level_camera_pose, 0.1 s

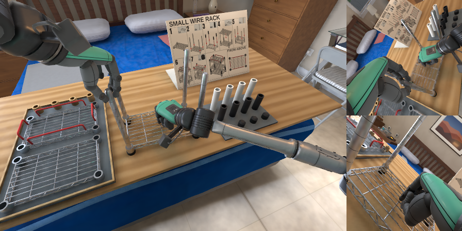R -52 450 390, -25 92 31, -59 -40 70, 0, tips 21 44 80, 17 51 125, 6 44 74, -10 40 66, -22 38 60. L -152 237 291, -1 100 -1, -41 -1 -91, 8, tips 15 -35 123, 24 -58 126, 6 -58 124, -10 -41 57, -22 -42 51. Base. Head 6 39. Camera 684, -1 73 68, 100 1 0
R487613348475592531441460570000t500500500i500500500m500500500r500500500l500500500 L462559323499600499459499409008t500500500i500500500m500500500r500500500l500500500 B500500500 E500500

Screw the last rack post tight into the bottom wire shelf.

R488617347477593529440463571000i501498499 L462560324499600499422498437000t501490497i498507498m500502499r500498499
